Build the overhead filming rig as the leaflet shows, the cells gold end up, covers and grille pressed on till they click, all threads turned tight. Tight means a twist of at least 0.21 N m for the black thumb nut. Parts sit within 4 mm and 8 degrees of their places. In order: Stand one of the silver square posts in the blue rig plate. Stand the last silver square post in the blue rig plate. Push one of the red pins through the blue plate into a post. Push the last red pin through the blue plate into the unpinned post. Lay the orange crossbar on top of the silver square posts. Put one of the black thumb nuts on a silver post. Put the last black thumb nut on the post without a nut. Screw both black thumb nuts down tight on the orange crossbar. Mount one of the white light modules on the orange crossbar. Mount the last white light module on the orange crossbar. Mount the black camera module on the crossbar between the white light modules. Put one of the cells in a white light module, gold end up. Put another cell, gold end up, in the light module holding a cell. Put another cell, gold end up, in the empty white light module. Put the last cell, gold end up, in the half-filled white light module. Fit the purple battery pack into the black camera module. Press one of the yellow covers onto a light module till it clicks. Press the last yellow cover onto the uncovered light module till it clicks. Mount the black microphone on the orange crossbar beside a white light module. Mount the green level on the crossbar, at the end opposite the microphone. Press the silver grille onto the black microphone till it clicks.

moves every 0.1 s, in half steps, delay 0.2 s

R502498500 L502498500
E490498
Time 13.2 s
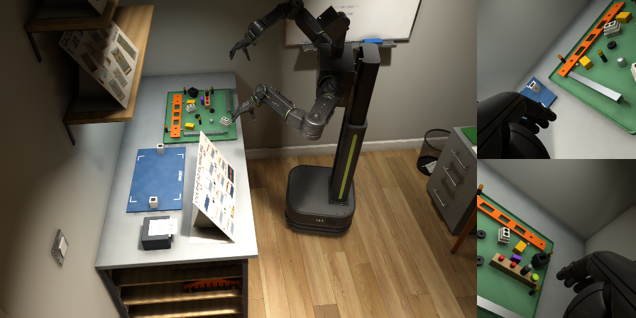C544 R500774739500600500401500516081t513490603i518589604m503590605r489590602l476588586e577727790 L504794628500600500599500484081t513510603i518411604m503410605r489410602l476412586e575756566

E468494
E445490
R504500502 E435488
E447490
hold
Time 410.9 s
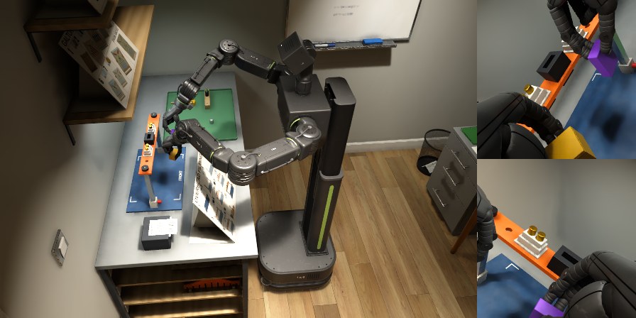C544 R423772584503597475401499485010t513528604i520551606m505550605r491536547l482535543e487722662 L429779553500600500592500461025t513481604i520444606m506444605r492465547l482465542e501738488

R397462483500512502500
R411492488500510502500
R428514493
R454528497t500510497i500494498m500496498
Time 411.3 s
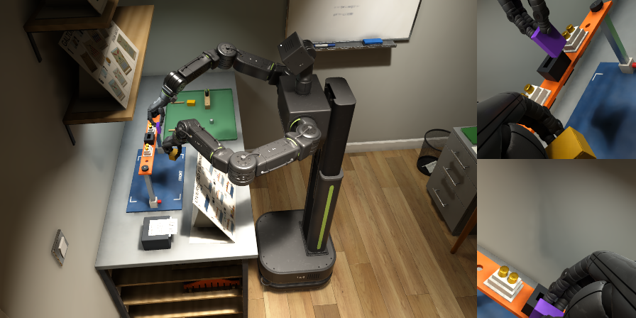C544 R408761580502597475400501493010t513528604i520551606m505550605r491536547l482535543e484721648 L428780553500600500592500461025t513481604i520444605m505443606r491464547l482465542e501738488

R478532500
R494524502
hold
hold
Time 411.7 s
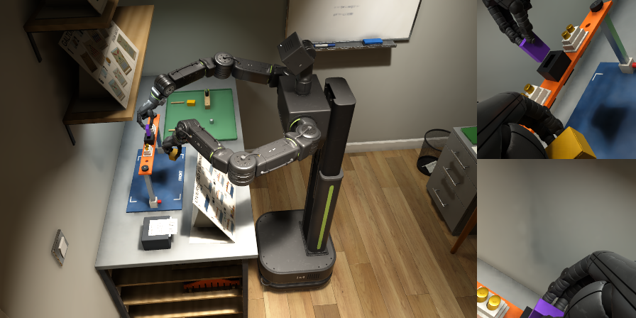C544 R399764579502597475400500495010t513528604i520550606m505551605r491536547l482535543e481726639 L428780553500600500592500461025t513481604i520444605m505443606r491464547l482465542e501738488

hold
Lt502488498m500505498
hold
R502500504498502500500
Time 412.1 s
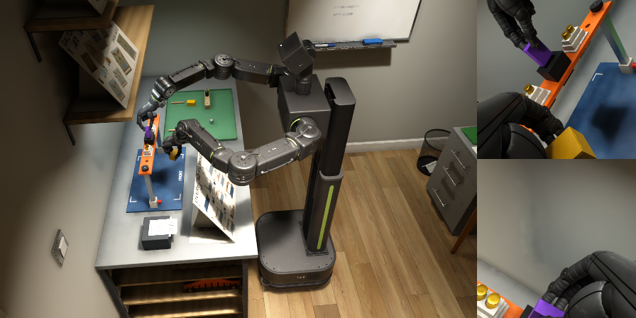C544 R398766579501597475400500496010t513528604i521550606m505551605r491536547l482535543e481727639 L428779553500600500592500461025t513481604i520444605m505443606r491464547l482465542e501738488

R501500508494506500500
R501502510
R501504508494506500500
R504504504
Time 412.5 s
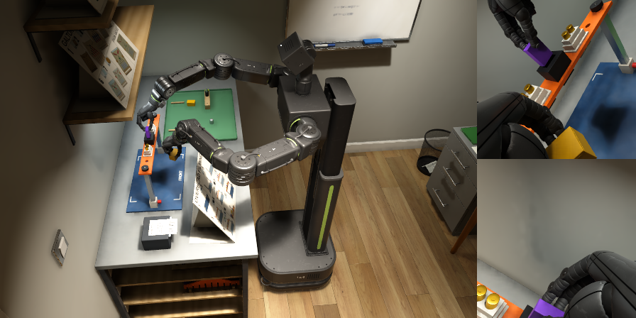C544 R398766579501597475400500497010t513528604i521550606m505551605r491536547l482535543e481727639 L428780553500600501592500461025t513481605i520444605m505444606r491464547l482465542e501738488

R504504502
R504504502
R504506502
R504508502
